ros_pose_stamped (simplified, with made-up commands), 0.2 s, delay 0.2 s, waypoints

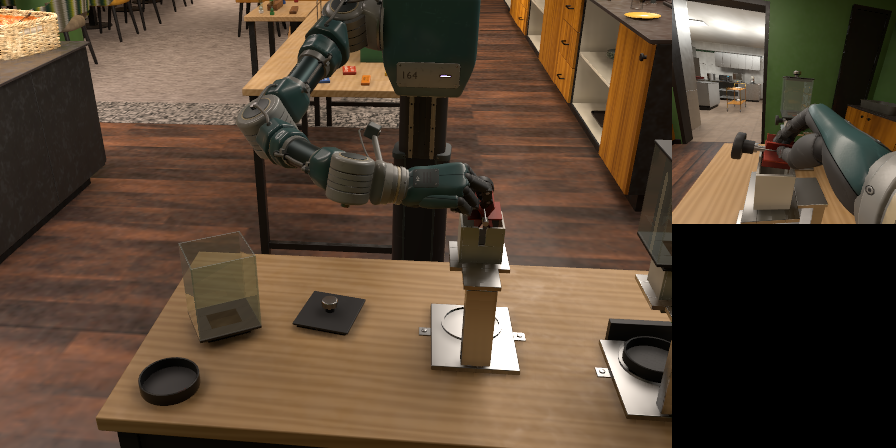R 522 134 279, -49 60 -64, 27 80 54, 0, tips 12 41 123, 24 52 126, 7 55 125, -10 43 56, -22 42 50. Base. Camera 1563 112 749, -88 -18 -45, -19 98 -2
pose: {position: {x: 0.5216, y: 0.1336, z: 0.2786}, orientation: {x: -0.052, y: -0.903, z: -0.314, w: 0.288}}
gripper: {position: 0.0000}
thumb: {thumb_x: 0.0116, thumb_y: 0.0412, thumb_z: 0.1234}
index: {index_x: 0.0240, index_y: 0.0519, index_z: 0.1258}
middle: {middle_x: 0.0072, middle_y: 0.0551, middle_z: 0.1254}
ring: {ring_x: -0.0098, ring_y: 0.0431, ring_z: 0.0556}
little: {little_x: -0.0221, little_y: 0.0420, little_z: 0.0504}
base: {forward: 0.0000, left: 0.0000, turn_left: 0.000}

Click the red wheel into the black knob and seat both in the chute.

pose: {position: {x: 0.5153, y: 0.1332, z: 0.2735}, orientation: {x: -0.032, y: -0.916, z: -0.322, w: 0.236}}
thumb: {thumb_x: 0.0157, thumb_y: 0.0577, thumb_z: 0.1172}
index: {index_x: 0.0226, index_y: 0.0462, index_z: 0.1236}
middle: {middle_x: 0.0059, middle_y: 0.0459, middle_z: 0.1205}
ring: {ring_x: -0.0099, ring_y: 0.0434, ring_z: 0.0564}
little: {little_x: -0.0214, little_y: 0.0411, little_z: 0.0510}
base: {forward: 0.0000, left: -0.0001, turn_left: 0.000}
